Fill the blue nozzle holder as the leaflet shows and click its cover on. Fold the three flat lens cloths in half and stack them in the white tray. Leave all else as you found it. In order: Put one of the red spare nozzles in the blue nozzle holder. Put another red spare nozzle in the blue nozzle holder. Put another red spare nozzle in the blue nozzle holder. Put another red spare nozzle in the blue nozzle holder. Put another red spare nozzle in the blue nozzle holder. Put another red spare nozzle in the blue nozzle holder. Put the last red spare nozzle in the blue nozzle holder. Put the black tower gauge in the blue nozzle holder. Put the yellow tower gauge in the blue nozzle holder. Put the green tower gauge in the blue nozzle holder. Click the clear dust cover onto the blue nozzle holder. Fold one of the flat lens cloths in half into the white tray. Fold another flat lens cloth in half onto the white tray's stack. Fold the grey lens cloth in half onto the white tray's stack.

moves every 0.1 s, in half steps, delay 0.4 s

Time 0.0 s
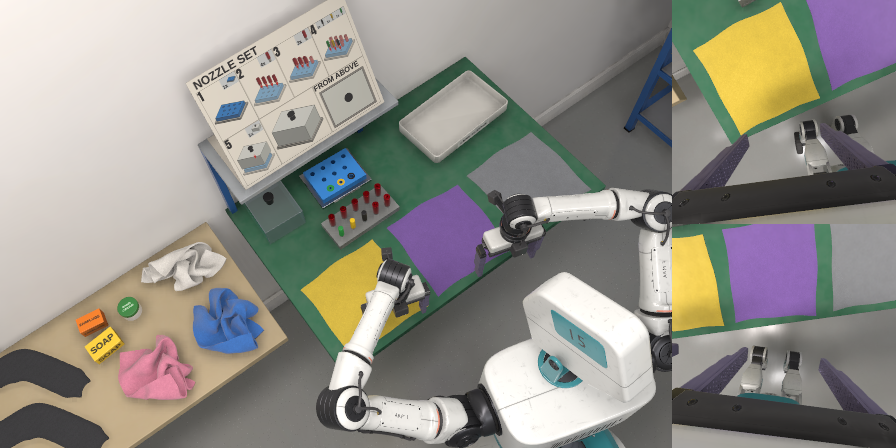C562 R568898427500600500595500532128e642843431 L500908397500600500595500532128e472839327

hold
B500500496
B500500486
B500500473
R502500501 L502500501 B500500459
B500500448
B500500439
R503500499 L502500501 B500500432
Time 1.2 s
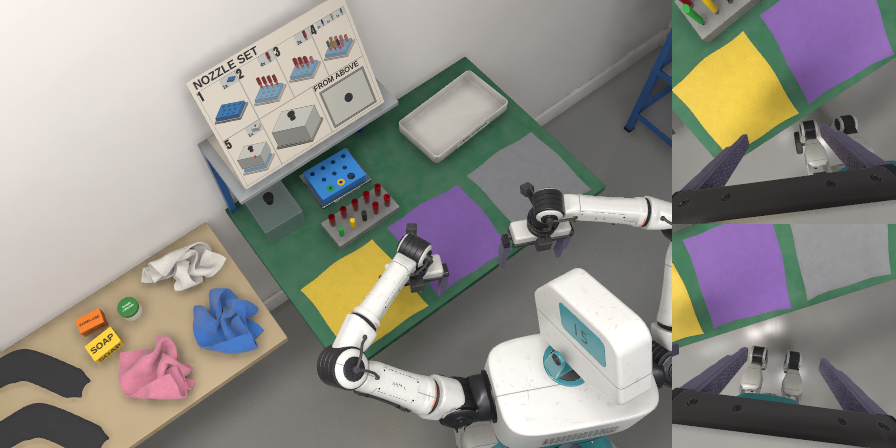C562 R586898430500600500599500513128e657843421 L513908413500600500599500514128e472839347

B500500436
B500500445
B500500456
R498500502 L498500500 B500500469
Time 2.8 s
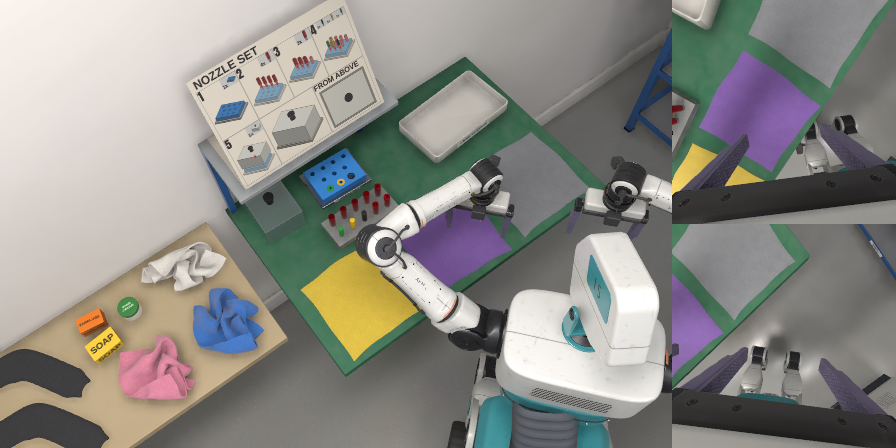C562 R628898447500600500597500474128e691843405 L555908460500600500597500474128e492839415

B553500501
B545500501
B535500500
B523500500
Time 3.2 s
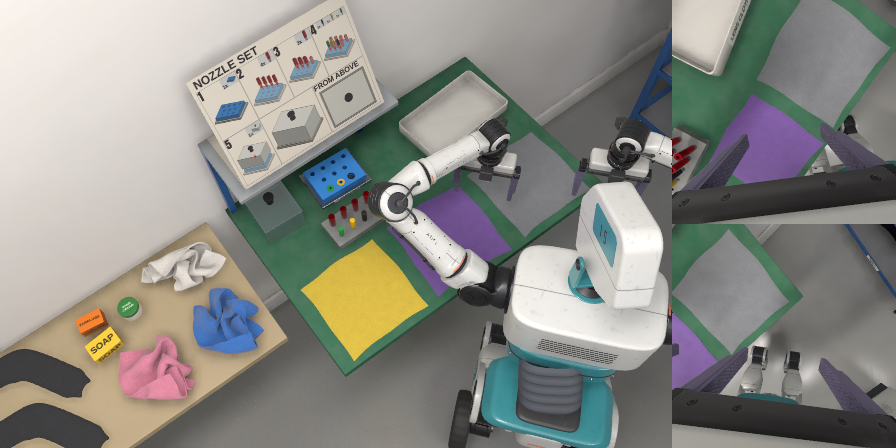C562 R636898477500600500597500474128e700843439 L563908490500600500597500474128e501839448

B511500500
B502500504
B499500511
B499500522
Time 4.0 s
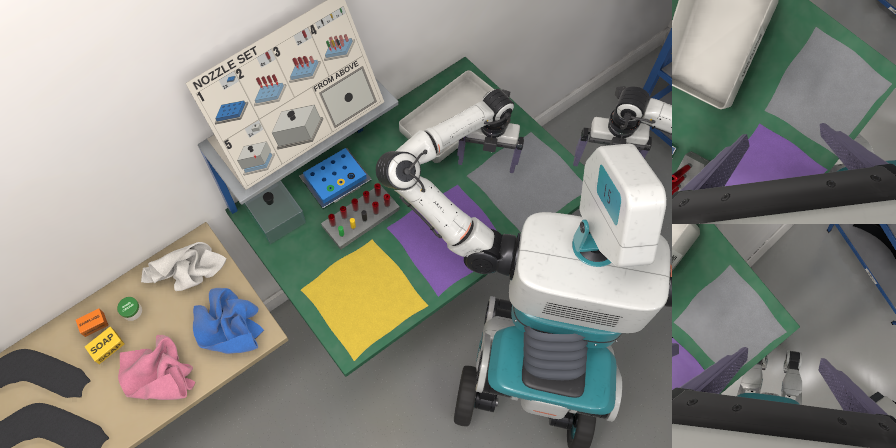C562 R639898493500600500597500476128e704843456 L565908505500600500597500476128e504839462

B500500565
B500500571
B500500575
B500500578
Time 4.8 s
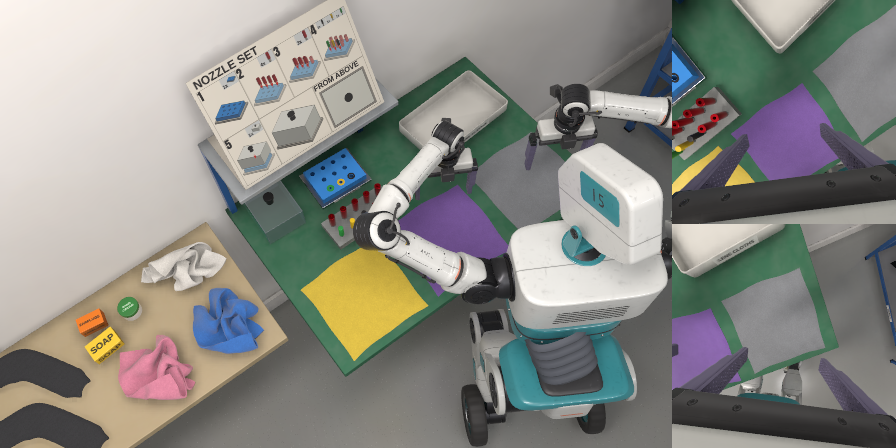C562 R605898498500600500599500512128e681843484 L532908482500600500599500512128e491840423

B500500569
B500500564
B500500557
R501500501 B500500548
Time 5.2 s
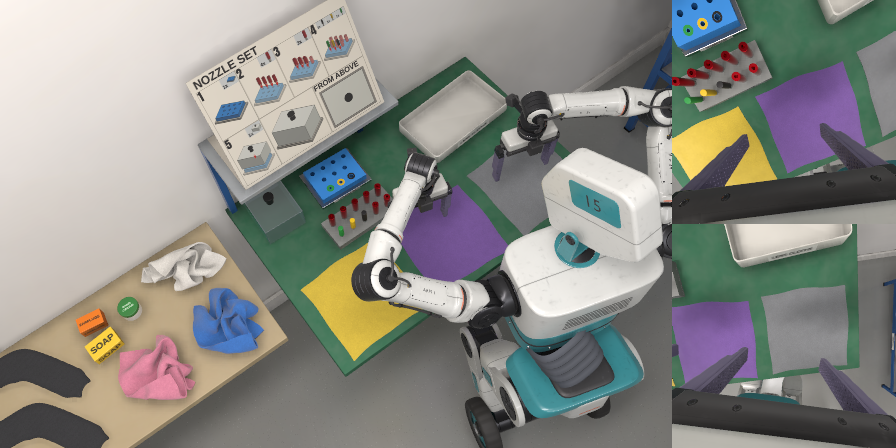C562 R583898494500600500594500535128e660843498 L516908461500600500594500535128e490840394

B500500539
L501500502 B500500530
B500500519
R503500500 B500500508
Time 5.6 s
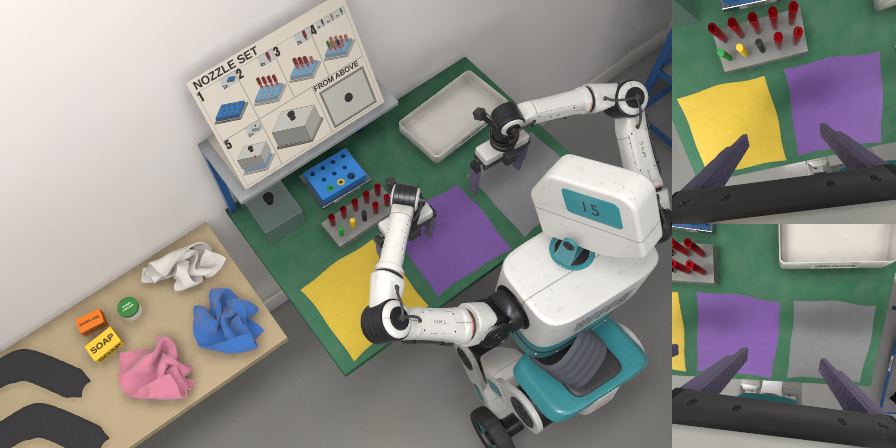C562 R567898487500600500585500552128e641843506 L507908443500600500585500552128e495840370

L501500502
hold
hold
hold
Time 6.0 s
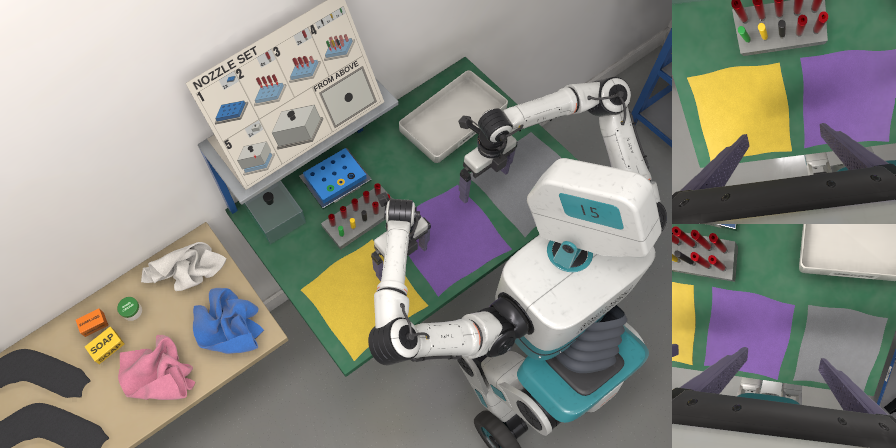C562 R561898483500600500581500559128e631843509 L505908434500600500581500559128e499839359

hold
L501500502502498499500
L506500505505492496500
L512502509507486492500
L515502514509478488500e503502488
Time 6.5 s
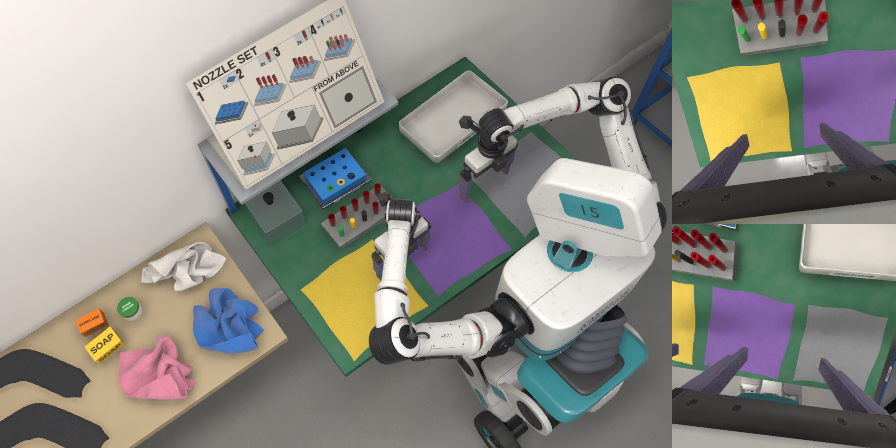C562 R561898484500600500581500559128e631843509 L505908435500600500581500559128e499839360

L519500519514472485500e504504482
L521496525517466480500e502508476
L524494529519458476500e501510474
L526490535520452470500e501514472
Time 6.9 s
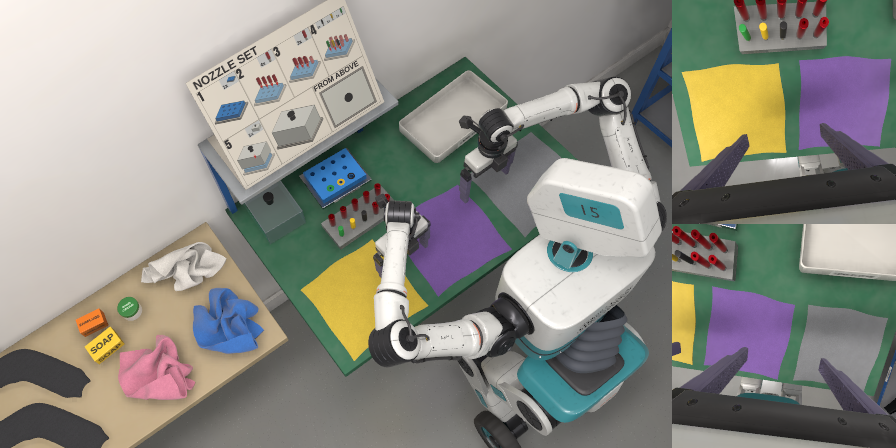C562 R561898484500600500581500559128e631843509 L507909436504600504576495565128e498840359

L531480542521448465500e502516469
L531468549524442458500e504520465
L529454556528436450500e503524460
L524436559528434440500e504528458
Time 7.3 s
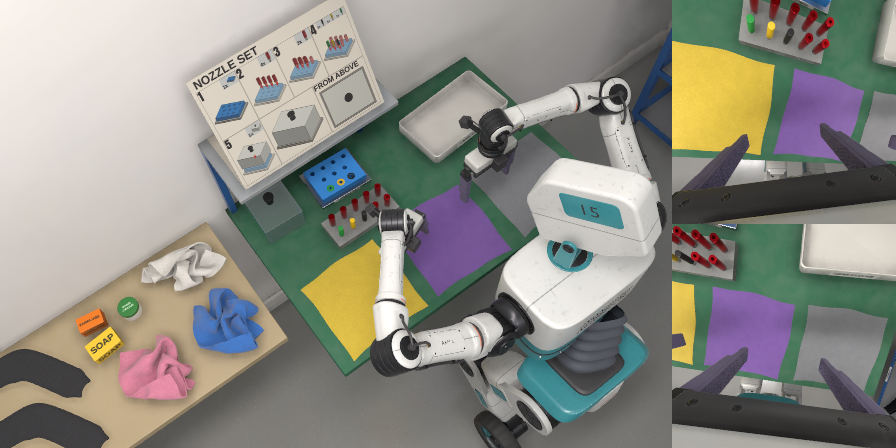C562 R561898484500600500581500559128e631843509 L511908442516597520552475581128e499841354

L515420561526432431500e502530459
L505408561526430424500e502536459
L492398556526432414500e500540460
L476390548526434404500
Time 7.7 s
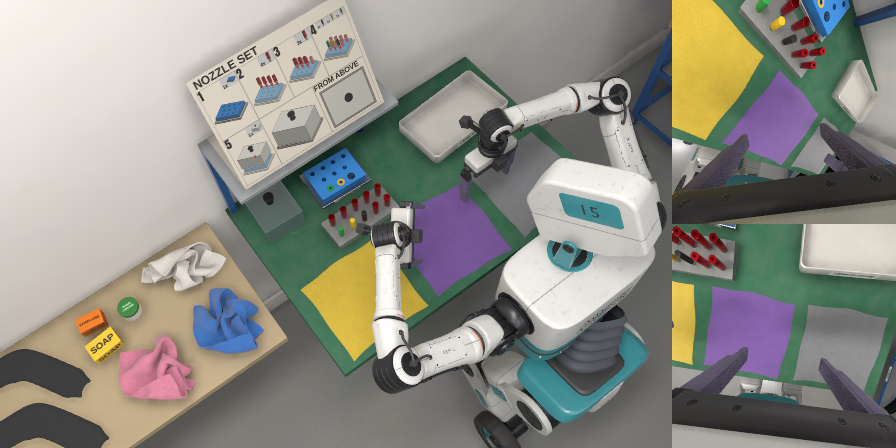C562 R561898484500600500581500559128e631843509 L518899453532581548499449586128e500845347

L460386540524438395500
L444390529524444388500
L426398517522448382500
L413412507523456376500
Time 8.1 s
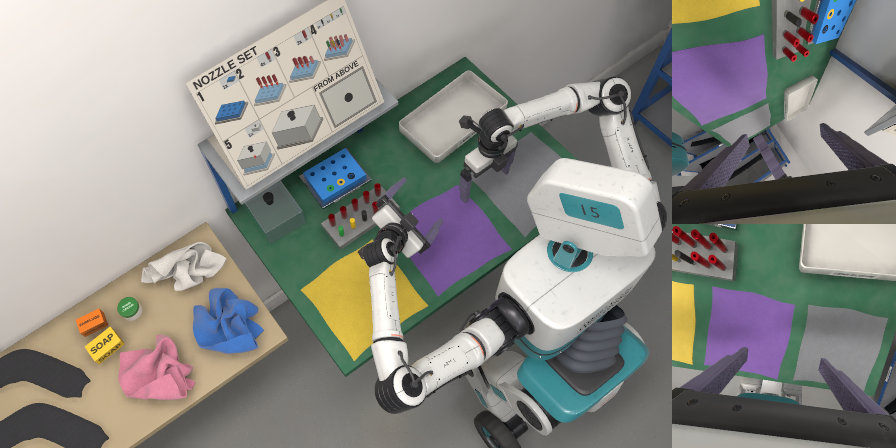C562 R561898484500600500581500559128e631843509 L517875467537541584422465552128e500855336

L403430497523462373500
L397454492524468371500
L399480488523472369500e483558500
L404506488521476370500e484548505
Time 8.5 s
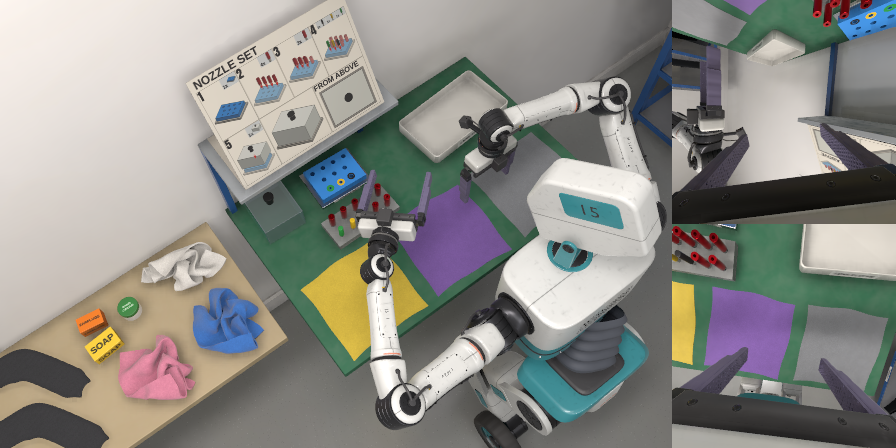C562 R561898484500600500581500559128e631843509 L502853471517499599411542516128e500864331

L414528491521478373500e482544509
L425554493519480377500
L441570494518480383500
L456574495515480389500e477534522
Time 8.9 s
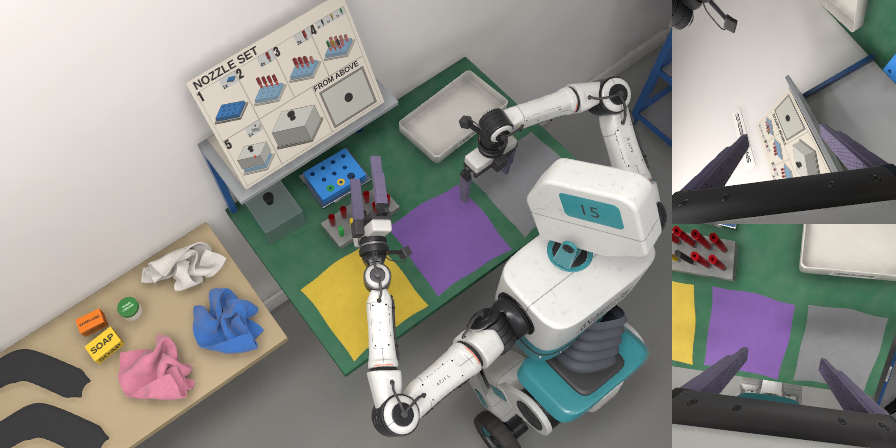C562 R561898484500600500581500559128e631843509 L480848469484482597483597515128e496876330

L475574493511480400500e478530524
L490574493505480412500
L501578492497480425500
L510578490491480437500e478516531
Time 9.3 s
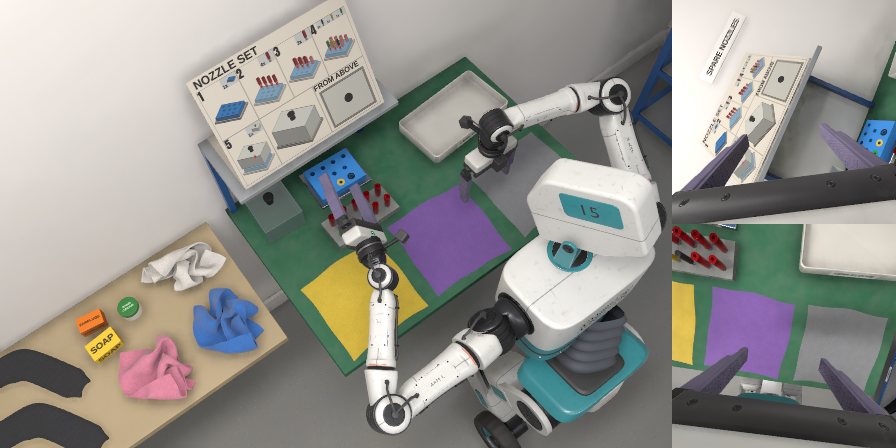C562 R561898484500600500581500559128e631843509 L466862467459497591562572531128e492884334

Re499498498 L515578487486480448500e481508531
L520572483484482455500e484504529
L525570479482482459500e485504531
L527562480482486466500e487500529
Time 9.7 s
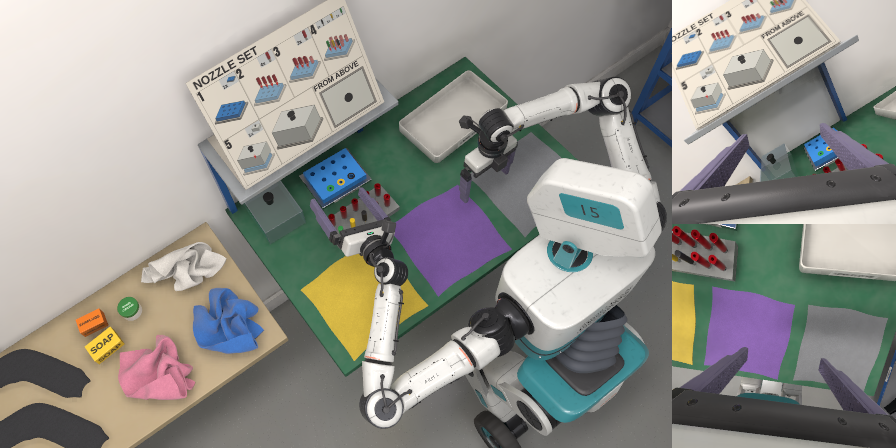C562 R561898484500600500581500559128e631843509 L466876466451521585585532541128e489887338

Re502498499 L525550479483488473500e489496523
L522540479485488479500e490496520
L520532480487490482500e495496516
L517526483489492486500e495496514
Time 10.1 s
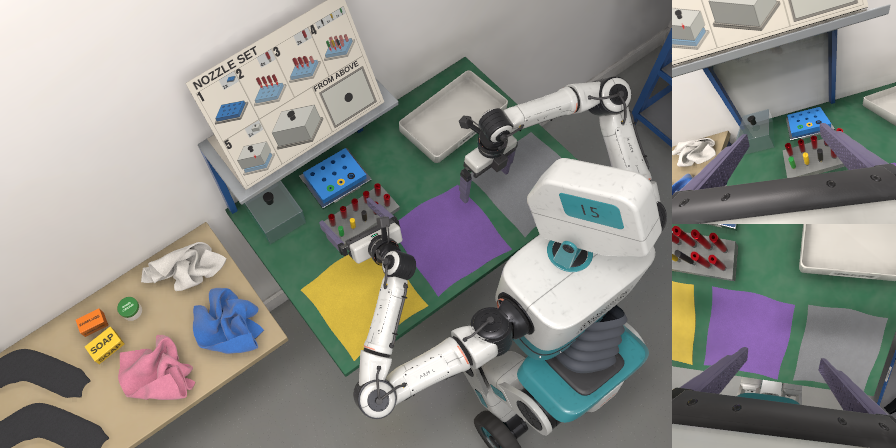C562 R561898484500600500581500559128e631843509 L471893462452548573585507551128e485888345

L511516487491494492500e496496511
L507510492494498495500
L503506498
hold
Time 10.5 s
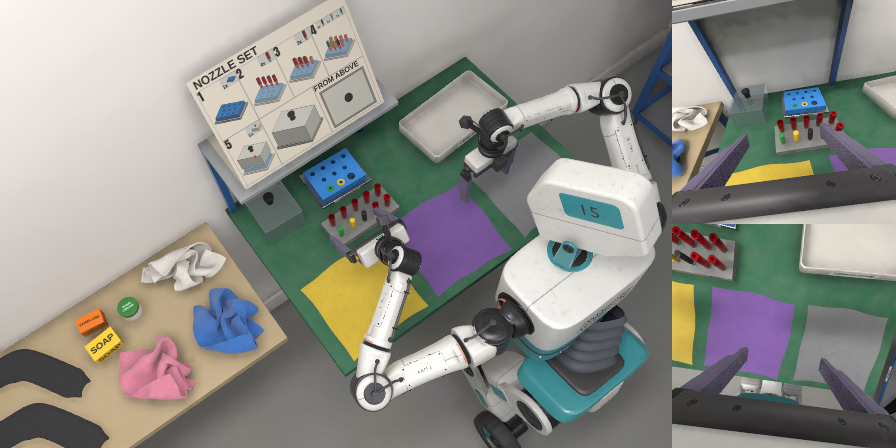C562 R561898484500600500581500559128e631843509 L476901457454561564582500558128e484887348

hold
hold
L493506508500498500490
L486512515500498500471
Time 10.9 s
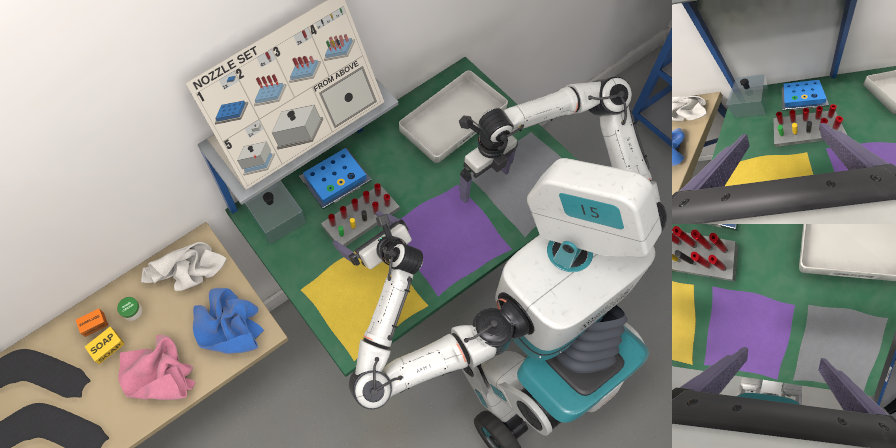C562 R561898484500600500581500559128e631843509 L477902456455564562581500558128e483887349

L478520524
L471522531500500500460
L467526537500502500460
L466528538500500500460
L463530537500500500460
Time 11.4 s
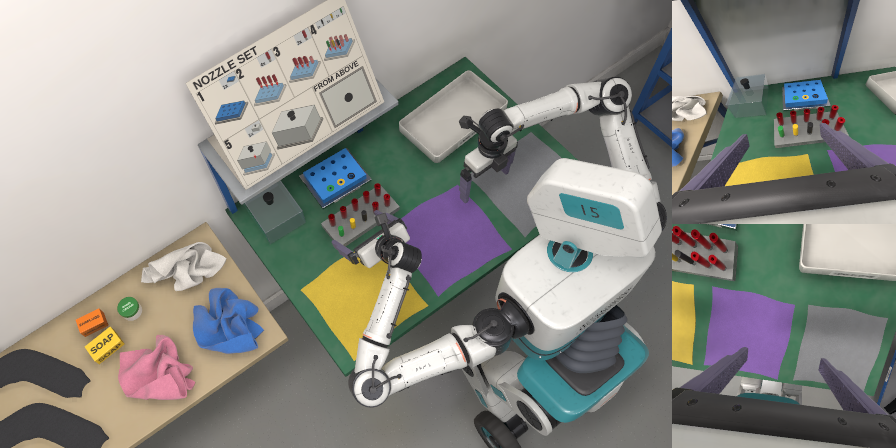C562 R561898484500600500581500559128e631843509 L475904459455564562581500559128e482888351

L464528539501500502460
L467528537501500502460
L469526533500500500460
L475520526500500500460
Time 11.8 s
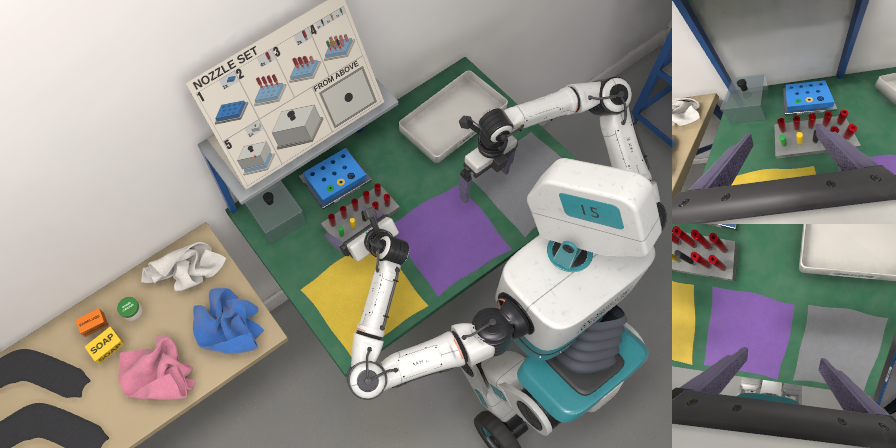C562 R561898484500600500581500559128e631843509 L468909465455565562581500559103e481890355

L483512517
L492506509
L497502502501500502460
L500500500500500500477
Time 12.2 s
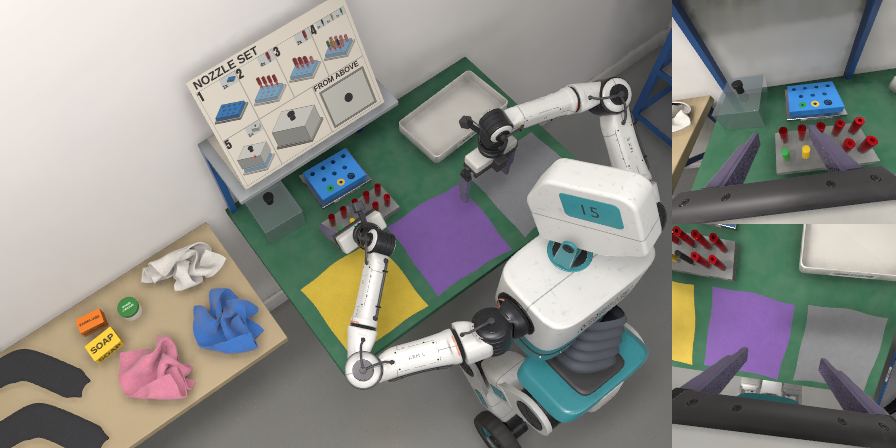C562 R561898484500600500581500559128e631843509 L460916474455565562581500559088e479893362

hold
hold
hold
hold
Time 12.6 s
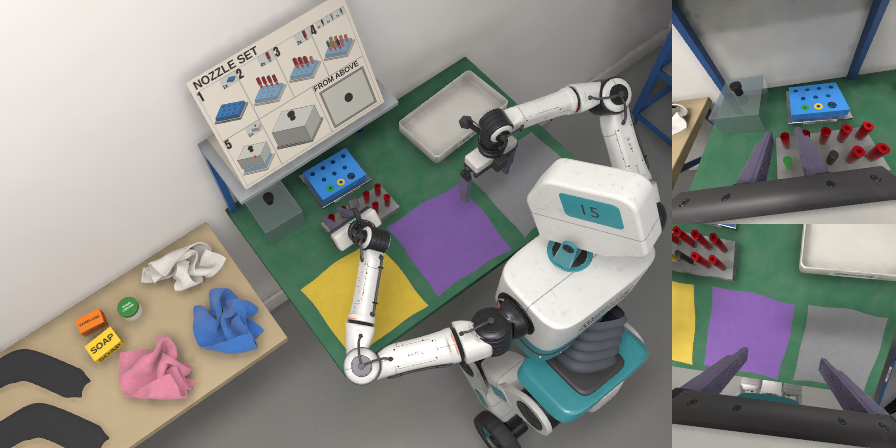C562 R561898484500600500581500559128e631843509 L458917476455564562581500559031e479893362

hold
L498506504
L495512506
L493520510
L491524512
L491528512
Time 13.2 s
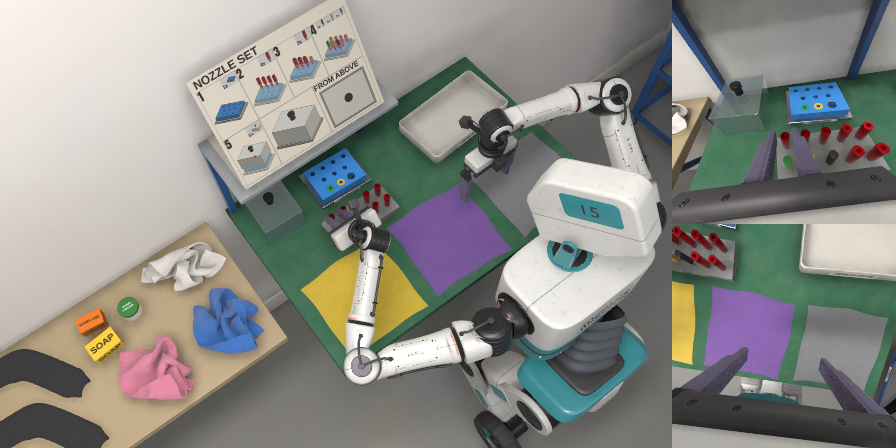C562 R561898484500600500581500559128e631843509 L458917476455565562581500559027e479893363

L492528509
L496524505
L500518503
hold
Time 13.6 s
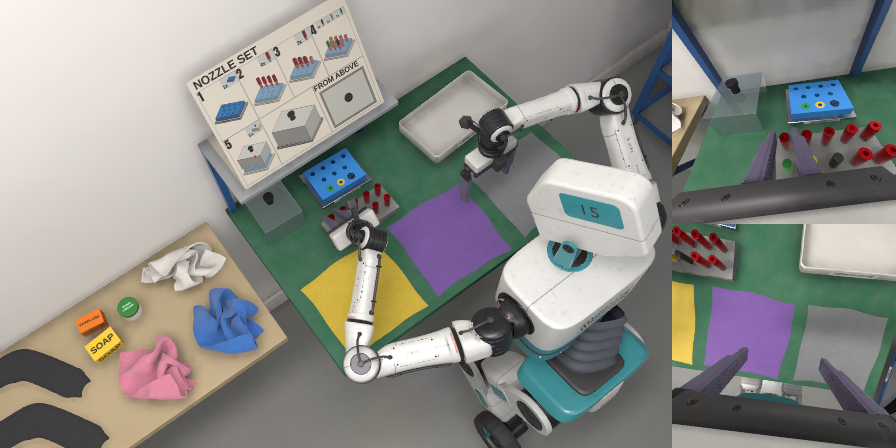C562 R561898484500600500581500559128e631843509 L456922479455565562581500559027e479895364

hold
L500500500
hold
hold
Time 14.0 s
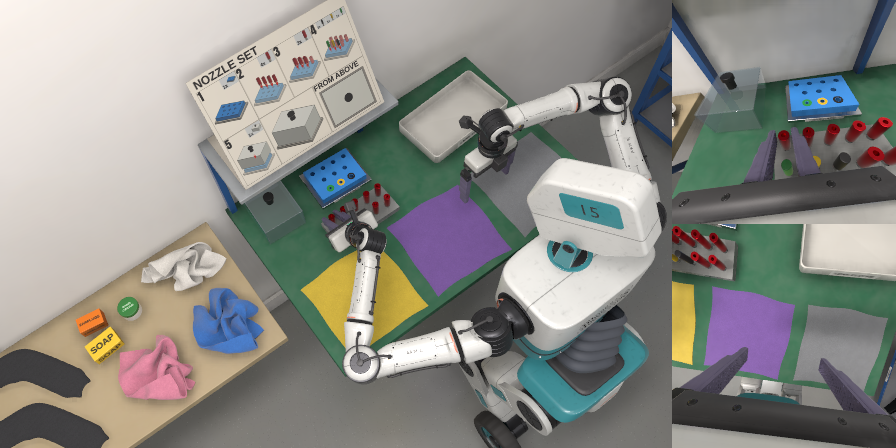C562 R561898484500600500581500559128e631843509 L456926479455565562581500559027e479896364

L500500500500500500493
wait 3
L500500500500500500493
L500500500500500500493
hold
hold
L500500500500500500493
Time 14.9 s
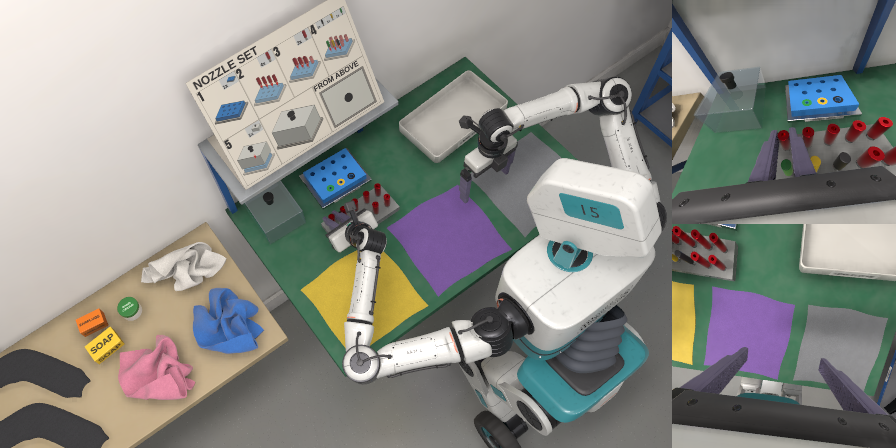C562 R561898484500600500581500559128e631843509 L456926479455565562581500559019e479896364

L500500500500500500504
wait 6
L500494500
L500488500
L500478500
L500472500
L500474500e498486501
L498480501
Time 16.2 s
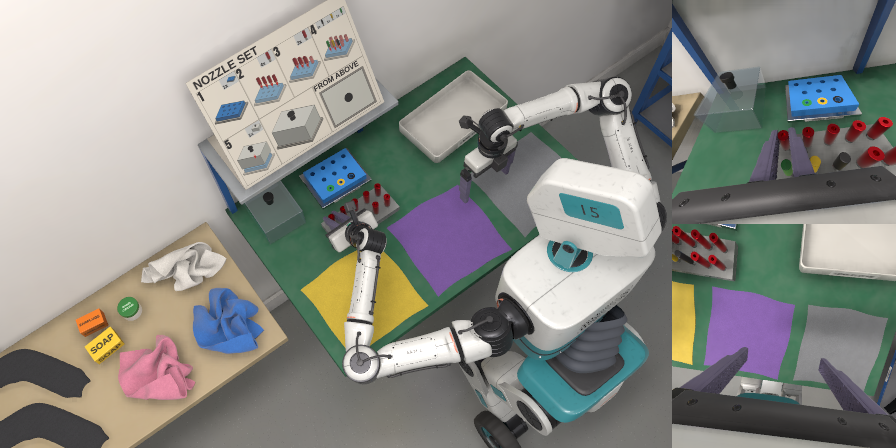C562 R561898484500600500581500559128e631843509 L456925479455565562581500559018e479896364

L496478505
L495474514
L491474529
L483478545
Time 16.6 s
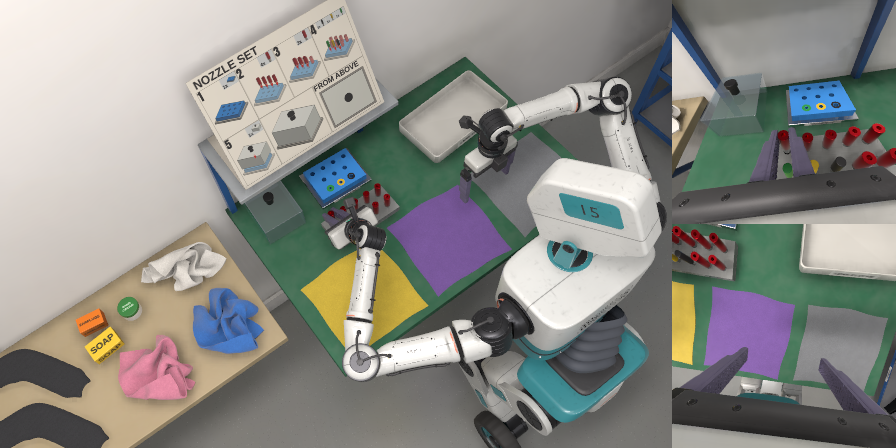C562 R561898484500600500581500559128e631843509 L456921479455565562581500559018e478894365

L477488559
L474496569
L473500572
L475500573
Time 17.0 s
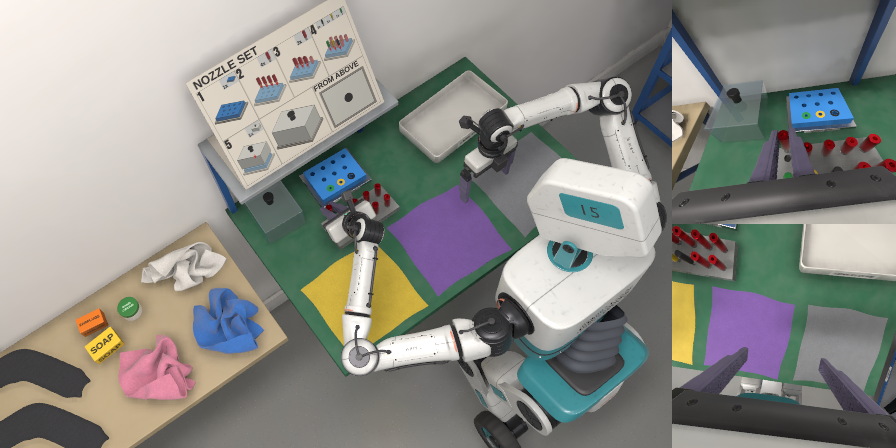C562 R561898483500600500581500559128e631843509 L455916483455565562581500559018e478893369

L473500575
L472500573e511494569
L475502568e513494562
L478504561e514492557
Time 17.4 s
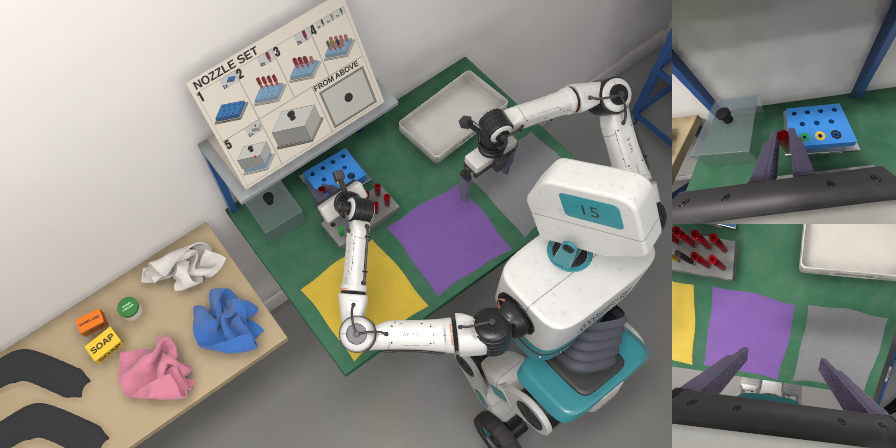C562 R561898484500600500581500559128e631843509 L449914497456565561581500559018e477893384

L481508549e514500547
L485508533e511502532
L492506516
hold
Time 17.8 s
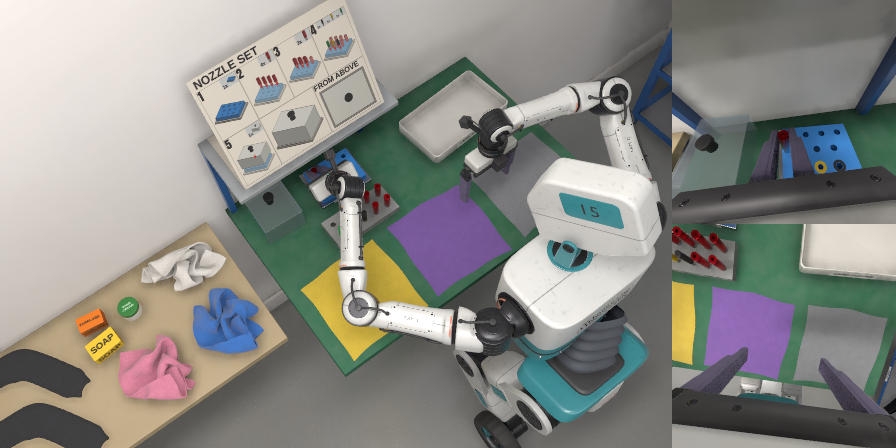C562 R561898484500600500581500559128e631843509 L444914513456565561581500559018e480892400

L500498500
hold
hold
L500504503
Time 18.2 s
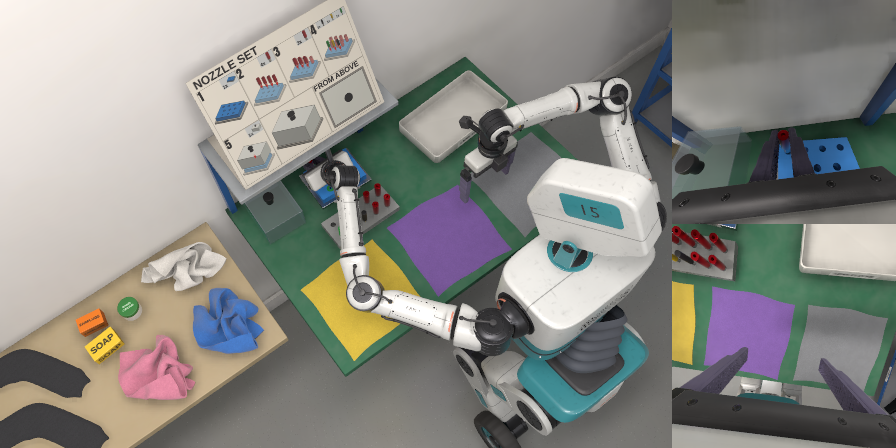C562 R561898484500600500581500559128e631843509 L441916520455565562581500559018e482892407

L500510503
L501512502
L500512500
L499512498
L499514498
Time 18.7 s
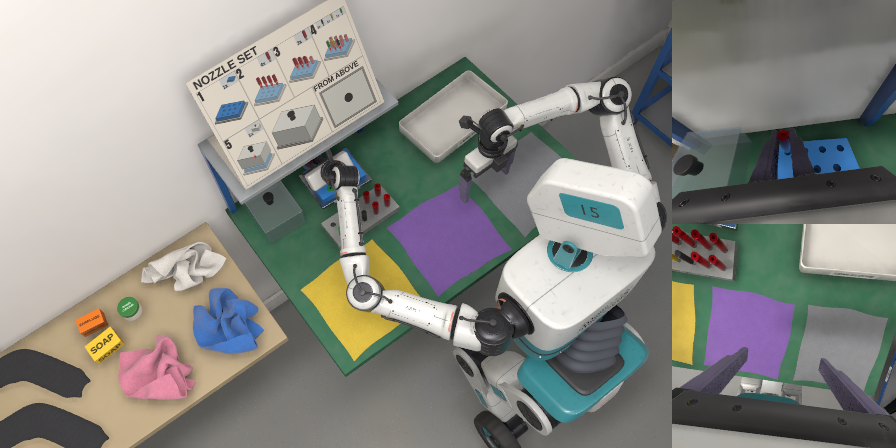C562 R561898484500600500581500559128e631843509 L441917521455565562581500559018e482893407

L500516500
L500518500
L500516500
L500516500
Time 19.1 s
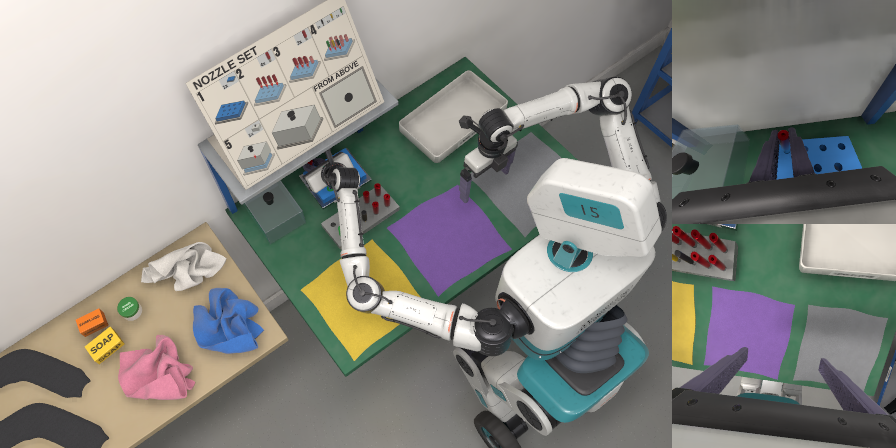C562 R561898484500600500581500559128e631843509 L441920521455565562581500559018e482894407

L500514500
L500510500
hold
hold
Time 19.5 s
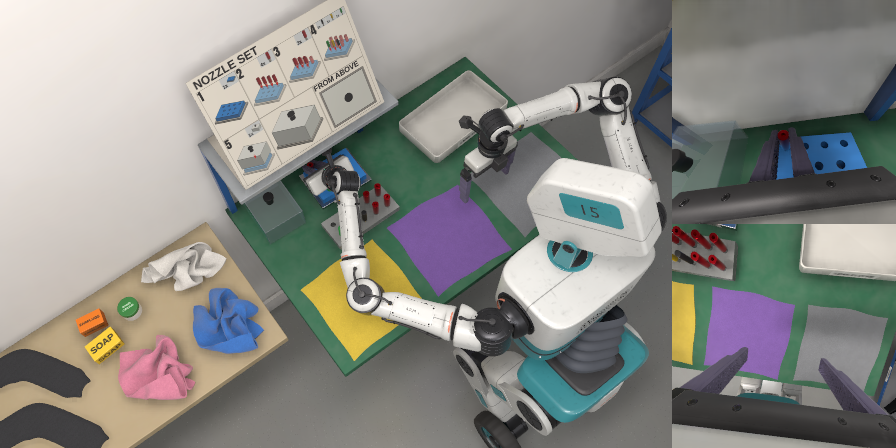C562 R561898484500600500581500559128e631843509 L441924521455565562581500559018e482896407

L500504500500500500500
hold
hold
L500506500
L500508500
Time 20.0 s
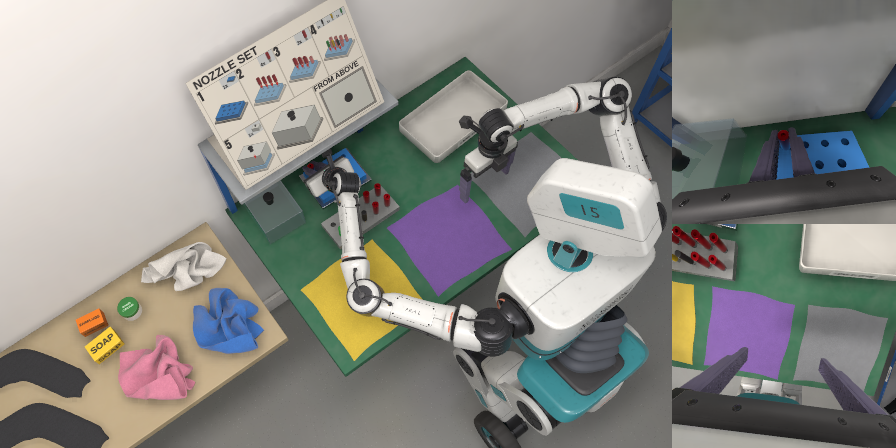C562 R561898484500600500581500559128e631843509 L441924521455564562581500559018e482896406

L500512500
L500514500
hold
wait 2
L500508500
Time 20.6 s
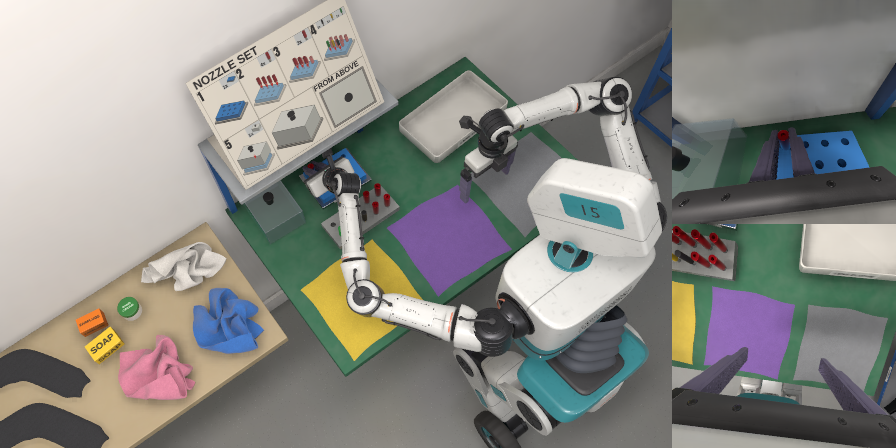C562 R561898483500600500581500559128e631843509 L441924521455564562581500559018e482897406

L500502500499500498510
L500502500499500498507
hold
hold
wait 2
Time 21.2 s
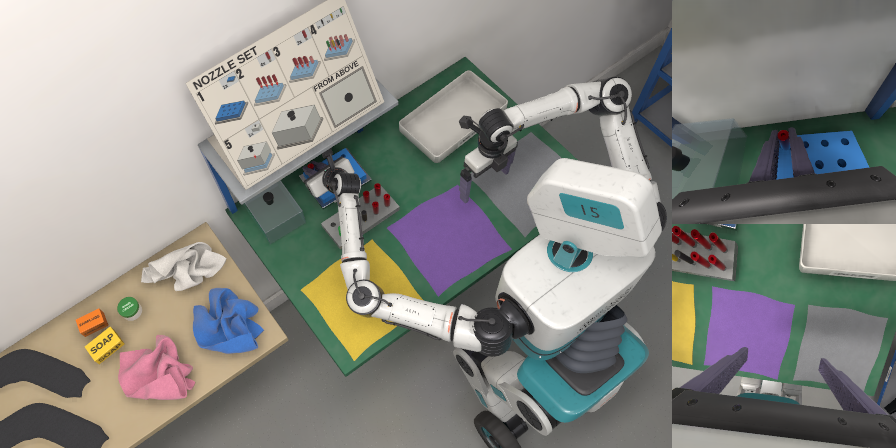C562 R561898484500600500581500559128e631843509 L441924521455564562581500559018e482897406

hold
hold
L500498500
L502490499
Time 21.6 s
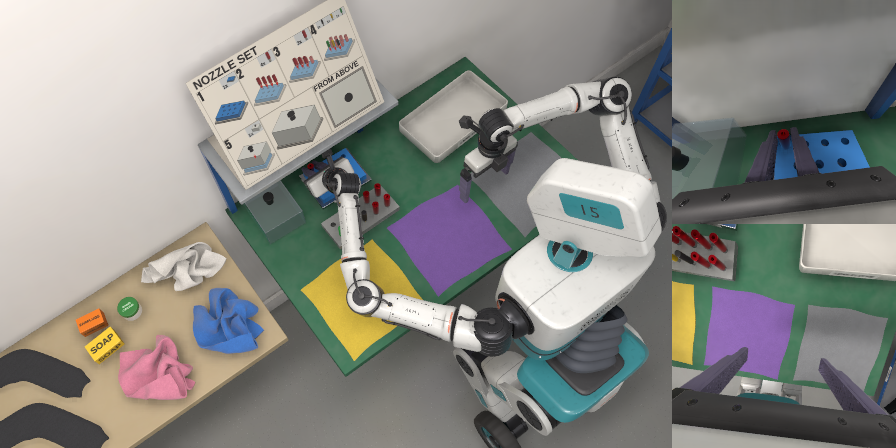C562 R561898484500600500581500559128e631843509 L441925521455564562581500559025e482897406

L505484496
L505476494
L506472491
L507472490
L507476490
L504484495
